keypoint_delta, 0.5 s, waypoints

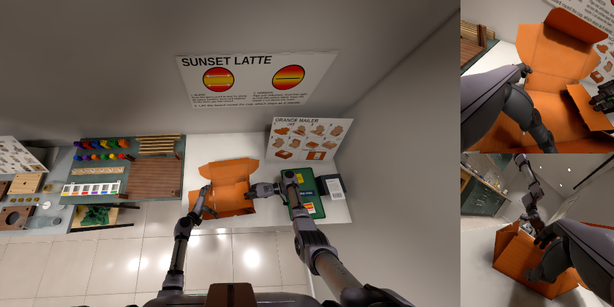R 116 914 99, -58 81 -7, -80 -58 -11, 55, tips 15 12 124, 24 82 125, 5 81 125, -11 40 66, -27 38 60. L -80 904 74, 80 58 18, 27 -8 -96, 96, tips 16 38 107, 29 -131 105, 5 -134 105, -19 -133 102, -45 -125 81. Base. Camera 976, 0 93 36, 100 0 0

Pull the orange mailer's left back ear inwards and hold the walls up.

R506487498501497498510509500t500500500i500500500m500487498r500500500l500500500 L502509485503490492502507490t500499500i500500500m500500500r500500500l500500500 B500500500
